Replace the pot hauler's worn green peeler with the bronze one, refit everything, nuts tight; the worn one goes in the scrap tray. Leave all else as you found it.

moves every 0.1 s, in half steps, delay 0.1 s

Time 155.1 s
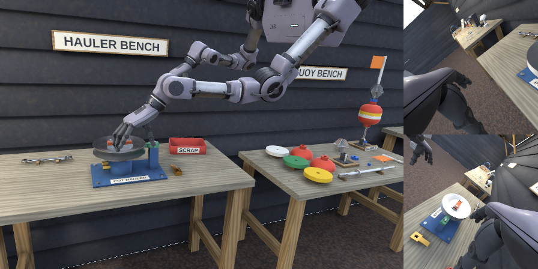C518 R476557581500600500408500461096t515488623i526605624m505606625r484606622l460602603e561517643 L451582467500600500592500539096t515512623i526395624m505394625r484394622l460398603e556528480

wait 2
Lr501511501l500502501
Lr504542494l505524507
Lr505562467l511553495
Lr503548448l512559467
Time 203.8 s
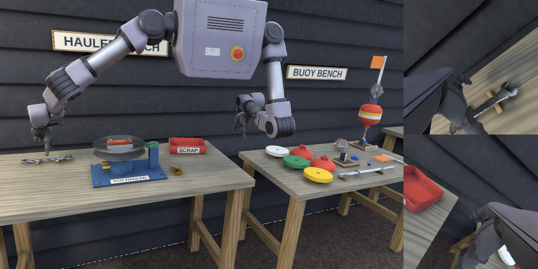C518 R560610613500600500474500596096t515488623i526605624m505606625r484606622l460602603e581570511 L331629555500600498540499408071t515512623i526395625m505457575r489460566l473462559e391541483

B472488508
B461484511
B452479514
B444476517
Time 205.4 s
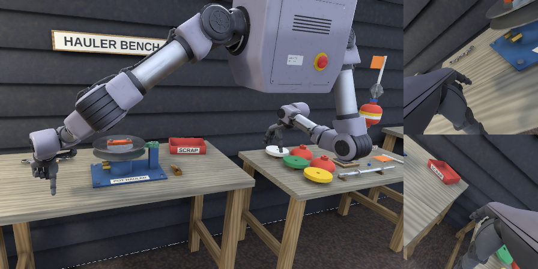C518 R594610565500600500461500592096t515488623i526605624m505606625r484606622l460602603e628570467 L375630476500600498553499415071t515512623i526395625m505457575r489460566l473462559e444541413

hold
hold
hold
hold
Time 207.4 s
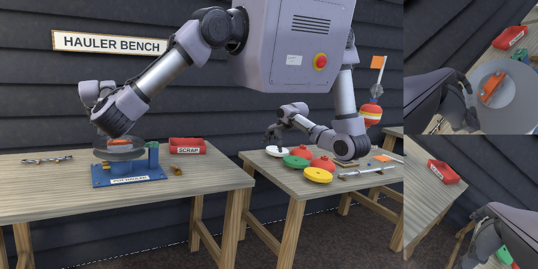C518 R593610566500600500461500592096t515488623i526605624m505606625r484606622l460602603e628570467 L406597529500600500506500400015t515475609i523434610m505457575r489460566l473462559e446553435

L507532510500502500500t500499500
Lt500499499i500503498m500500499r500500499
L497502499i500500499r500501500
Lt500498500i500499500
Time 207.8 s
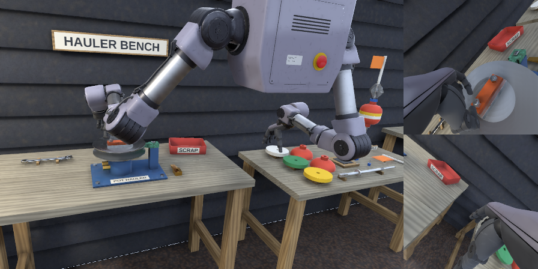C518 R594610566500600500461500592096t515488623i526605624m505606625r484606622l460602603e628570467 L409602534500600500502500400012t516474608i522436610m505457574r489460566l473462559e451558442

Lr500500501
hold
hold
L500508500
L501518497500502500500
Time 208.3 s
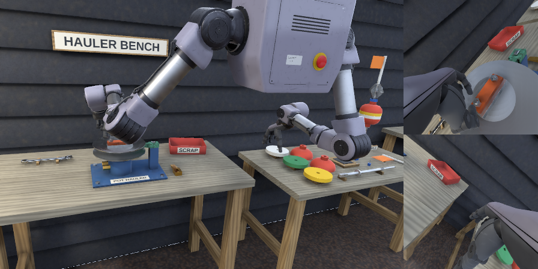C518 R593610566500600500461500592096t515488623i526605624m505606625r484606622l460602603e628570468 L409602534500600500502500400011t516472608i523435609m505457574r489460566l473462559e451558442

L501526497
L502524496
L512514490
L515504483
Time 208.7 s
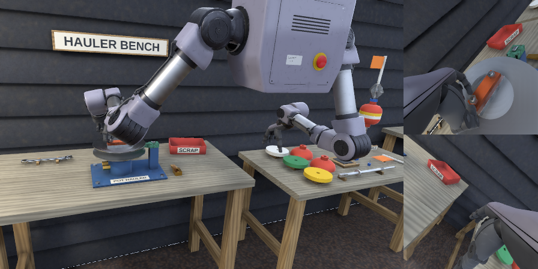C518 R593610566500600500461500592096t515488623i526605624m505606625r484606622l460602603e628570468 L409607534500600500502500400011t516472608i523435609m505457574r489460567l473462559e452559442

L487500484
L459500496i500501500
L463500517i500503499
L493500530i500505499
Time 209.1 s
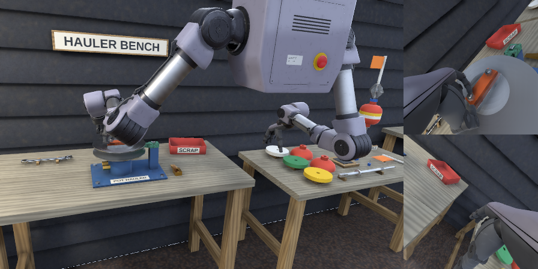C518 R594610566500600500461500592096t515488623i526605624m505606625r484606622l460602603e628570467 L408607532500600500501500400013t516472608i523431610m505457574r489460567l473462559e451558440

L536500529i500502500
L554500510
L535500480i500499500
L505502468
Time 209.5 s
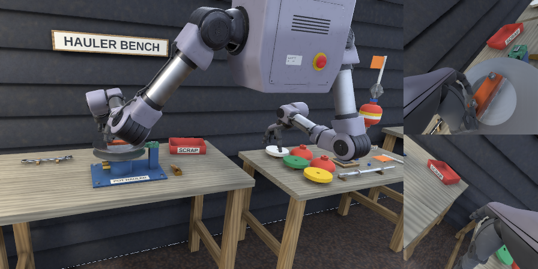C518 R593610566500600500461500592096t515488623i526605624m505606625r484606622l460602603e628570468 L409607536500600500501500400013t513474609i522436610m505457574r489460567l473462559e454561444

L464500473
L446498490
L460498516
L493500530i500504499
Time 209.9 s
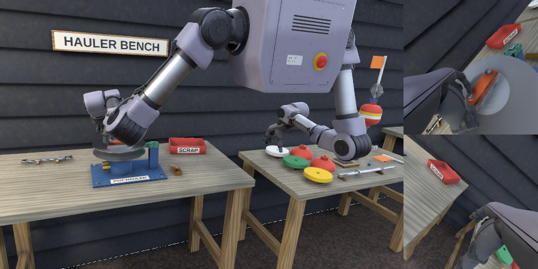C518 R594610566500600500461500592096t515488623i526605624m505606625r484606622l460602603e628570467 L408607532500600500501500400013t515472608i523431610m505457574r489460567l473462559e451558440

L537502528
L554502510
L534500483
L504500469
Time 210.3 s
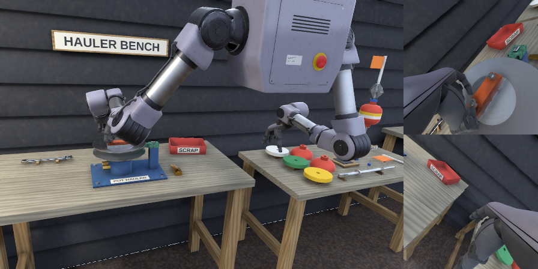C518 R593610566500600500461500592096t515488623i526605624m505606625r484606622l460602603e628570468 L411607535500600500502500400013t514475609i523435609m505457574r489460567l473462559e454561444

L465500472
L446500490
L460498516
L495500529
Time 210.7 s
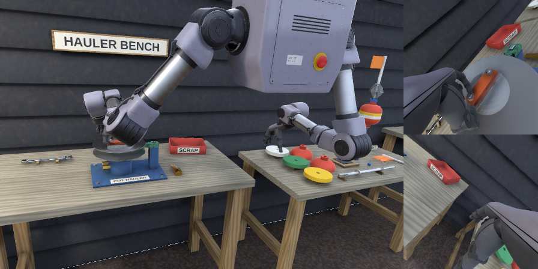C518 R594610566500600500461500592096t515488623i526605624m505606625r484606622l460602603e628570467 L408607532500600500501500400012t515472609i523432610m505457574r489460567l473462559e451558440

L537502528
L554502510
L533500481
L503500467
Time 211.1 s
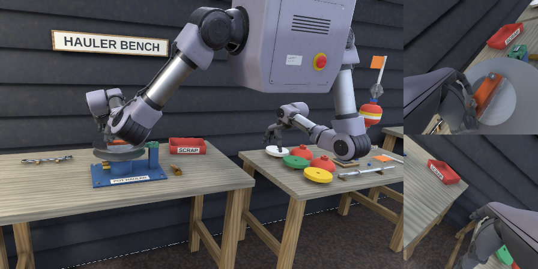C518 R593610566500600500461500592096t515488623i526605624m505606625r484606622l460602603e628570468 L411607536500600500502500400014t513475609i523435609m505457574r489460567l473462559e454561444

L464500473
L446498490
L460498516
L495500529
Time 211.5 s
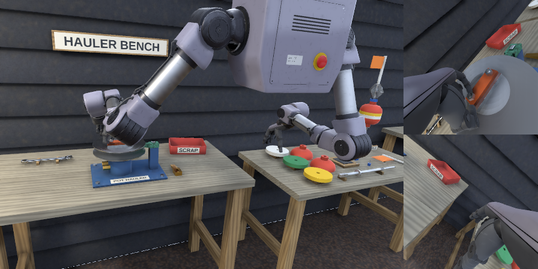C518 R594610566500600500461500592096t515488623i526605624m505606625r484606622l460602603e628570467 L407607532500600500501500400013t515472609i523432610m505457574r489460567l473462559e451558440

L537502528
L555502512
L534500483
L505500468
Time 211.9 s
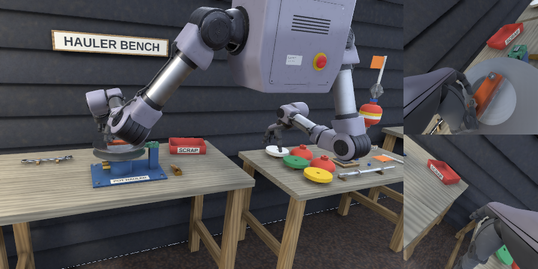C518 R593610566500600500461500592096t515488623i526605624m505606625r484606622l460602603e628570468 L409607536500600500501500400013t514474609i523435609m505457574r489460567l473462559e454561444

L465500472
L446500490
L460498516
L493500530
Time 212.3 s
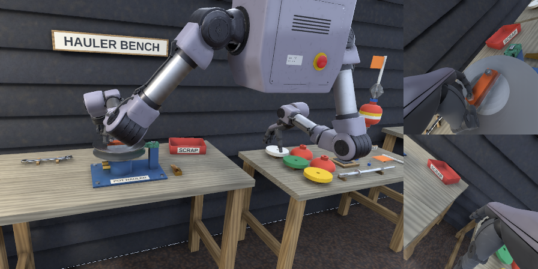C518 R594610566500600500461500592096t515488623i526605624m505606625r484606622l460602603e628570467 L408607532500600500501500400013t515472609i523432610m505457574r489460567l473462559e451558440

L536502527
L554502510
L533500481
L505500468
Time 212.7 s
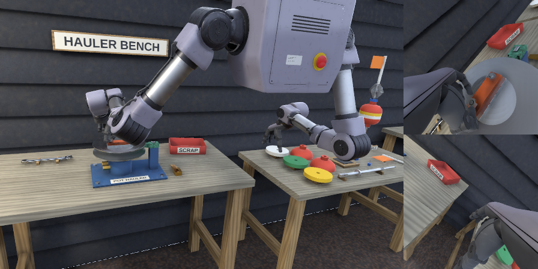C518 R593610566500600500461500592096t515488623i526605624m505606625r484606622l460602603e628570468 L411607535500600500501500400013t513474609i523435609m505457574r489460567l473462559e454561444

L465500472
L446500490
L460498516
L493500530
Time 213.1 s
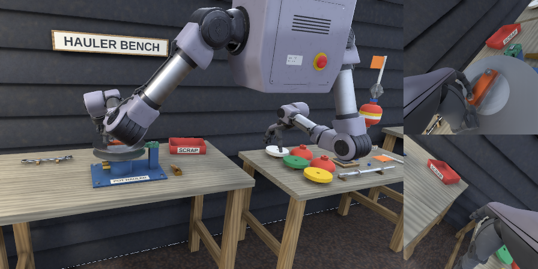C518 R594610566500600500461500592096t515488623i526605624m505606625r484606622l460602603e628570467 L408607532500600500501500400013t515472609i523432610m505457574r489460567l473462559e451558440

L537502528
L554502510
L533500481
L504500469
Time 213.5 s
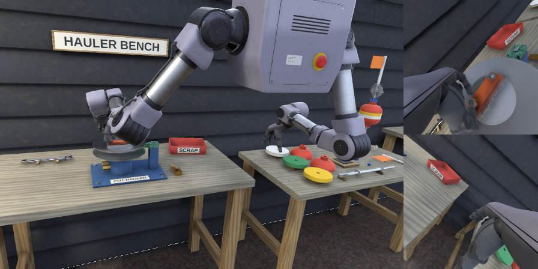C518 R593610566500600500461500592096t515488623i526605624m505606625r484606622l460602603e628570468 L411607535500600500501500400013t513474609i523435609m505457574r489460567l473462559e454561444

L465500472
L446500490
L460498516
L495500529
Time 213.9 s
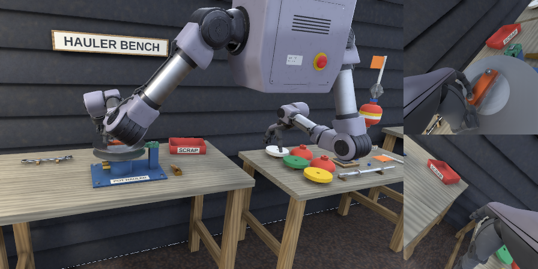C518 R594610566500600500461500592096t515488623i526605624m505606625r484606622l460602603e628570467 L409607532500600500501500400013t515472609i523431610m505457574r489460567l473462559e451558440

L537502528
L554502510
L534500483
L505500468
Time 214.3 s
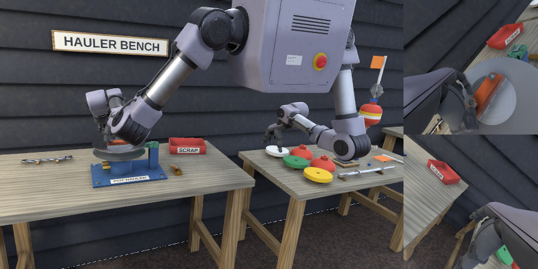C518 R593610566500600500461500592096t515488623i526605624m505606625r484606622l460602603e628570468 L409607536500600500501500400013t513474609i523435609m505457574r489460567l473462559e454561444

L465500472
L446498490
L460498516
L493500530
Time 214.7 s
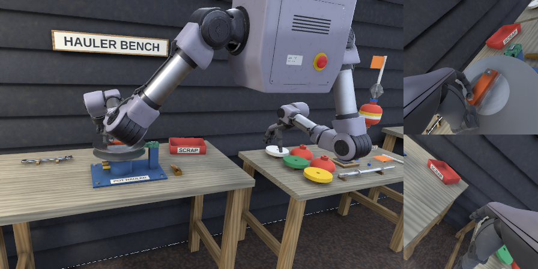C518 R594610566500600500461500592096t515488623i526605624m505606625r484606622l460602603e628570467 L409607532500600500501500400013t515472609i523432610m505457574r489460567l473462559e451558440

L537502528
L553502511
L522500490
L490500485
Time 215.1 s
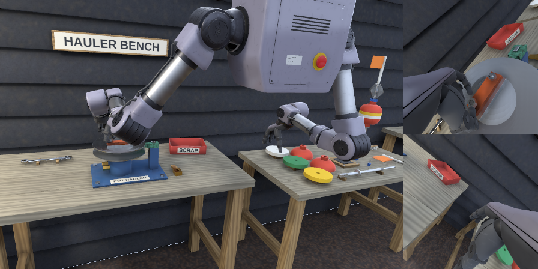C518 R593610566500600500461500592096t515488623i526605624m505606625r484606622l460602603e628570468 L411607536500600500501500400014t513475609i523435609m505457574r489460567l473462559e454561444

L478500488
L488500493
hold
hold
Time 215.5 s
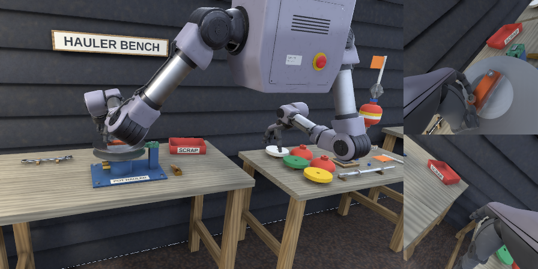C518 R593610566500600500461500592096t515488623i526605624m505606625r484606622l460602603e628570468 L409607533500600500502500400011t515472609i523435609m505457574r489460567l473462559e452559442

hold
hold
hold
L511500491
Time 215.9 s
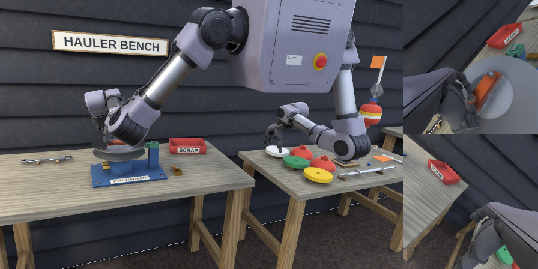C518 R593610566500600500461500592096t515488623i526605624m505606625r484606622l460602603e628570468 L409607534500600500502500400011t515472609i523435609m505457574r489460567l473462559e452559442

L514500481
L487502484
L459502496500500500500
L462498515
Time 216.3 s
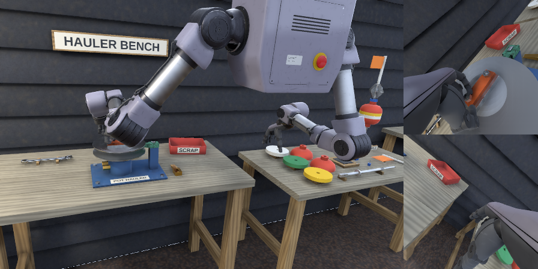C518 R594610566500600500461500592096t515488623i526605624m505606625r484606622l460602603e628570468 L410607532500600500501500400012t515472609i523432610m505457574r489460567l473462559e452559439

L492500529i500504499
L536502527i500501500
L555502512
L533500481
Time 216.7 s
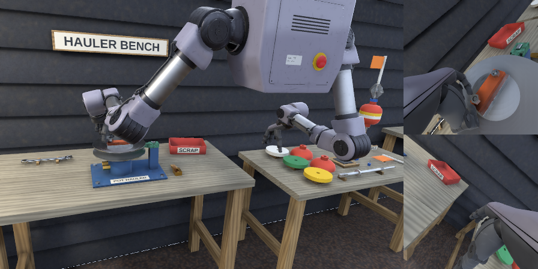C518 R593610566500600500461500592096t515488623i526605624m505606625r484606622l460602603e628570467 L408607536500600500501500400011t515472609i522436609m505457574r489460567l473462559e453560445

L503500467
L464500473
L446500490
L460498516
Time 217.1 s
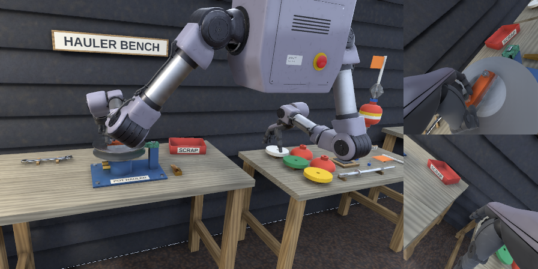C518 R594610566500600500461500592096t515488623i526605624m505606625r484606622l460602603e628570468 L411607531500600500501500400012t515472609i523433610m505457574r489460567l473462559e452559439

L495500529
L537502528
L554502510
L533500481
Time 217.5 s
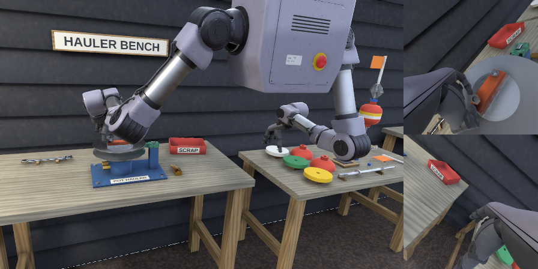C518 R593610566500600500461500592096t515488623i526605624m505606625r484606622l460602603e628570467 L408607536500600500501500400012t515473609i523435610m505457574r489460567l473462559e453560445

L503500467
L464500473
L446500490
L460498516
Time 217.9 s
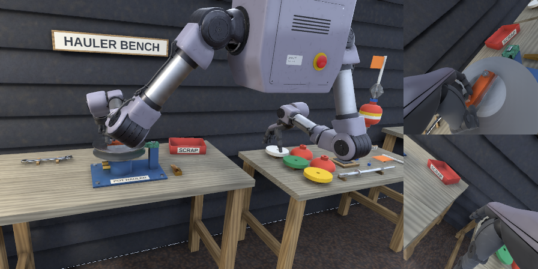C518 R594610566500600500461500592096t515488623i526605624m505606625r484606622l460602603e628570468 L411607531500600500501500400012t515472609i523433610m505457574r489460567l473462559e452559439

L493500530
L537502528
L554502510
L535500480
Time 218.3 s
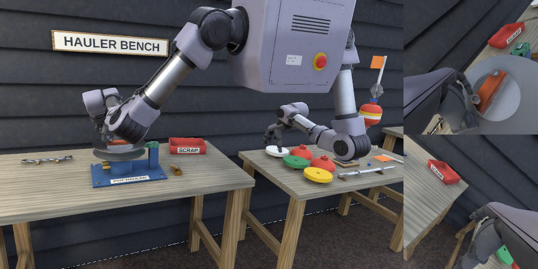C518 R593610566500600500461500592096t515488623i526605624m505606625r484606622l460602603e628570467 L408607536500600500501500400011t515473609i523435610m505457574r489460567l473462559e453560445

L505500468
L465500472
L447500492
L460498516
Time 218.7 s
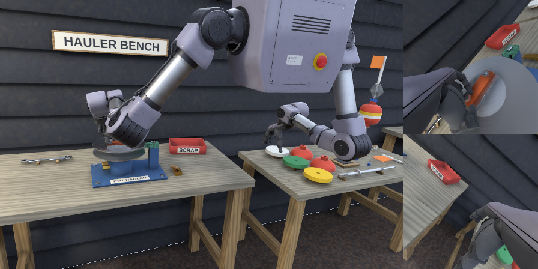C518 R594610566500600500461500592096t515488623i526605624m505606625r484606622l460602603e628570468 L411607531500600500501500400012t515472609i523433610m505457574r489460567l473462559e452559439

L493500530
L537502528
L554502510
L533500481
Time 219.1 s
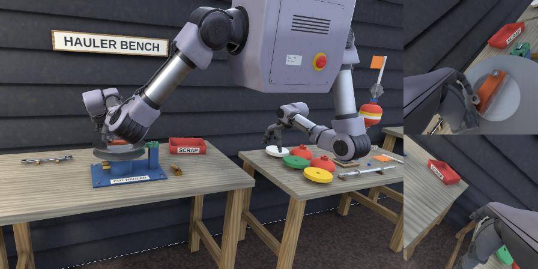C518 R593610566500600500461500592096t515488623i526605624m505606625r484606622l460602603e628570467 L408607536500600500501500400012t515473609i523435610m505457574r489460567l473462559e453560445

L504500469
L465500472
L446500490
L462500515
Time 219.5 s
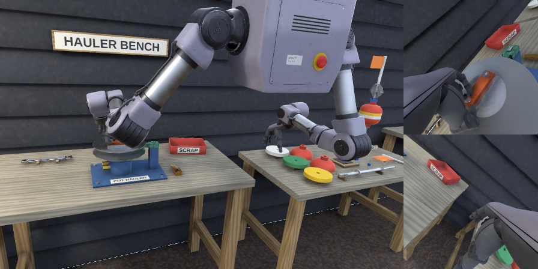C518 R594610566500600500461500592096t515488623i526605624m505606625r484606622l460602603e628570468 L410607532500600500501500400012t515472609i523433610m505457574r489460567l473462559e452559439

L498500530
L537500528
L553500511
L533502481
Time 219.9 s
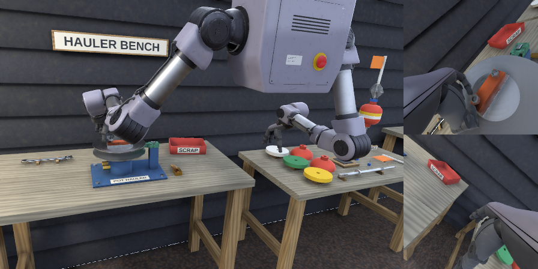C518 R593610566500600500461500592096t515488623i526605624m505606625r484606622l460602603e628570467 L408607536500600500501500400012t515473609i523435610m505457574r489460567l473462559e453560445

L503500467
L464500473
L447498489
L473500506
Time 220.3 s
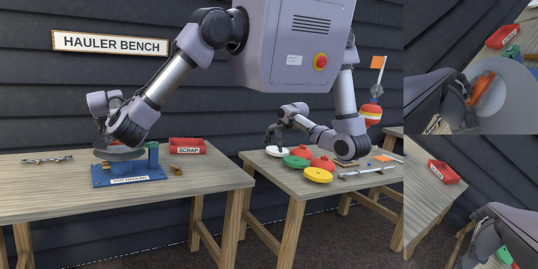C518 R594610566500600500461500592096t515488623i526605624m505606625r484606622l460602603e628570468 L410607531500600500501500400012t515472609i523433610m505457574r489460567l473462559e452559439

L510500512500498500500
L525502513500484500500
L513498506500468500500
L502496499500460500500
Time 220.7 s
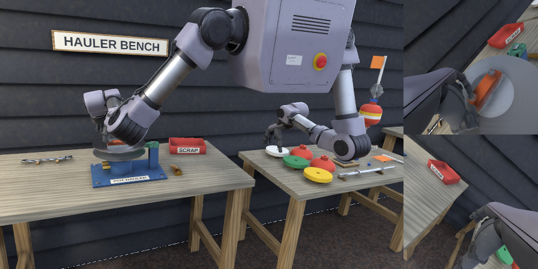C518 R593610566500600500461500592096t515488623i526605624m505606625r484606622l460602603e628570467 L408607533500600500503500400011t515472609i523435610m505457574r489460567l473462559e453560442

L499496498500460500500
L502498499500462500500
L502498499501466502500
L500498500501478502500
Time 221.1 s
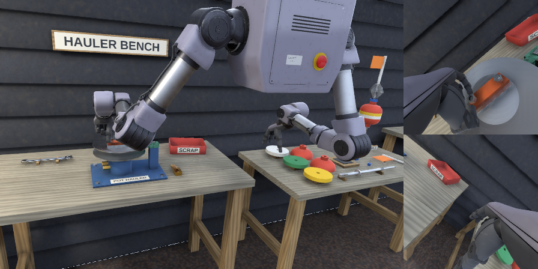C518 R594610566500600500461500592096t515488623i526605624m505606625r484606622l460602603e628570468 L409606533500600500533500406011t515472609i522435610m505457574r489460567l473462559e458563441

hold
hold
hold
hold
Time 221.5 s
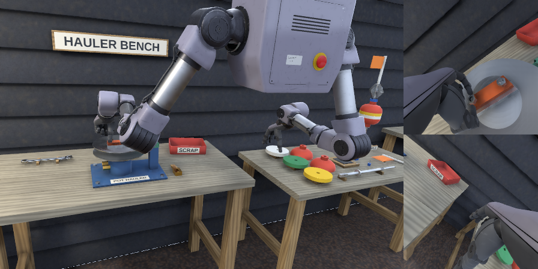C518 R593610566500600500461500592096t515488623i526605624m505606625r484606622l460602603e628570468 L409606533500600501542501409011t515472609i522435610m505457574r489460567l473462559e460565441

hold
hold
L500500500500512500500
L501500502500524500500
L499500503500528500500
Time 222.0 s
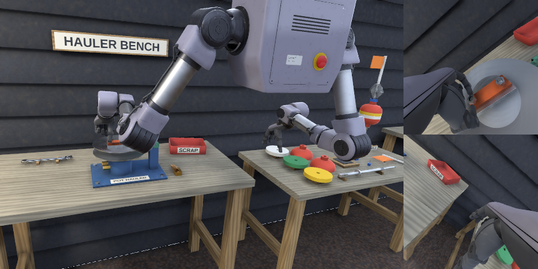C518 R594610566500600500461500592096t515488623i526605624m505606625r484606622l460602603e628570468 L409606533500600501537501407011t515472609i522435610m505457574r489460567l473462559e460564441

L499500503500526500500
L501500502500516500500
hold
hold
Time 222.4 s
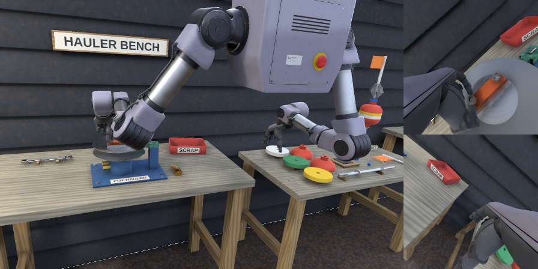C518 R593610566500600500461500592096t515488623i526605624m505606625r484606622l460602603e628570468 L409606534499600501523501403011t515472609i522435610m505457574r489460567l473462559e456562441

Lt500499500i500502500
Lt500496500i500505500
Lt500496500i500505500
Lt500496500i500505500
Li500501500
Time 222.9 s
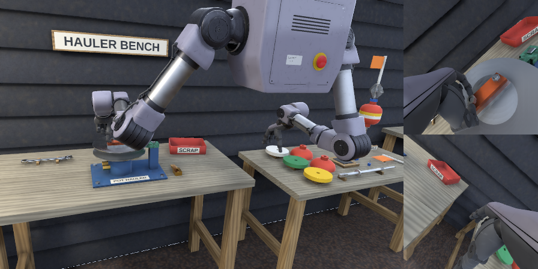C518 R593610566500600500461500592096t515488623i526605624m505606625r484606622l460602603e628570468 L409606534500600501523501403006t515469609i522439610m505457574r489460567l473462559e456562441

Lt500500499i500502499r500500499
Lt501497498i500505497m500500498r500500497l500500498
Lt501494496i499508495m500500497
L500500500500504500500m500500497r500500497l500500497
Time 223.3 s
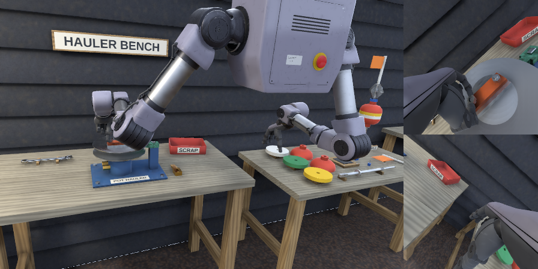C518 R593610566500600500461500592096t515488623i526605624m505606625r484606622l460602603e628570467 L409606534500600501523501403005t515468608i522440610m505457573r489460565l473462559e456562441

L500500500500516500500t501493497i499509496m500500497r500500497
L500500500500530500500i499508497m500500497r500500497l500500498
L500500500500538500500m500500497r500500497l500500498
L500500500500540500500m500500497r500500497l500500498
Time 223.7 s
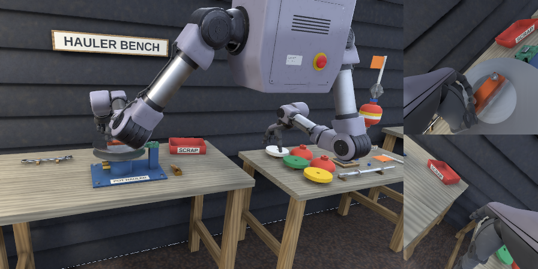C518 R593610566500600500461500592096t515488623i526605624m505606625r484606622l460602603e628570468 L409606534500600501513501401003t515468607i522442609m505456569r489460561l473462556e454561441

L499500498500536500500
L499498498499526498500m500500497r500499498l500499498
L499498498499502498500
L499498498500478500500
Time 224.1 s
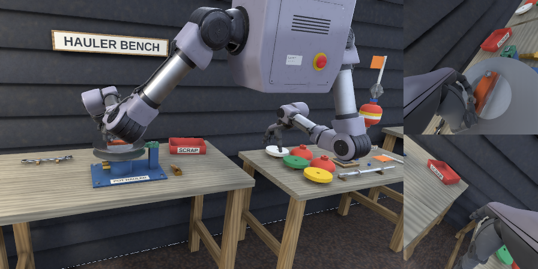C518 R594610566500600500461500592096t515488623i526605624m505606625r484606622l460602603e628570468 L409606534500600501488501401003t515467608i522441610m505456566r489460558l473462553e450558444

L500498496500464500500m500499498r500499499l500499499
L498498497500460500500
L498498497500460500500
L498496497500460500500i499509495r500499499l500499499
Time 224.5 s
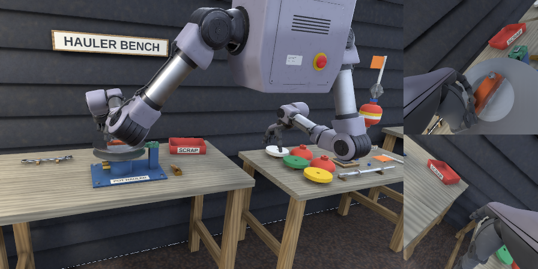C518 R594610566500600500461500592096t515488623i526605624m505606625r484606622l460602603e628570468 L409606534500600501508501400004t515467608i522441610m505456563r488458557l472461552e453560442

L498496497500464500500
L498496497498468501500
L498496497498476501500
L501500497500482500500
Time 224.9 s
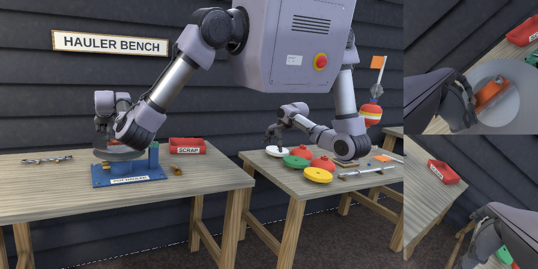C518 R593610566500600500461500592096t515488623i526605624m505606625r484606622l460602603e628570468 L409606534500600500533500406004t515467608i522442610m505455563r488457556l472460551e458563441

L501500497501482502500
L501498497500480500500
L502498499500480500500
L499496498500480500500
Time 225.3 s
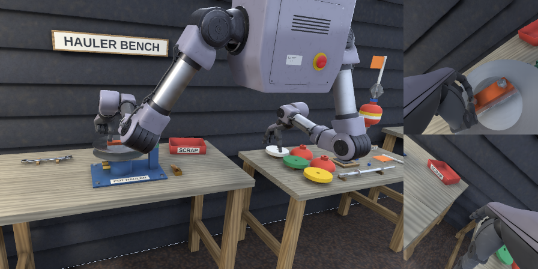C518 R594610566500600500461500592096t515488623i526605624m505606625r484606622l460602603e628570468 L409605533500600500546500411004t515467608i522442610m505455563r488457556l472460551e461565442

L501494497500486500500
L500490500
L500484500
L498482501
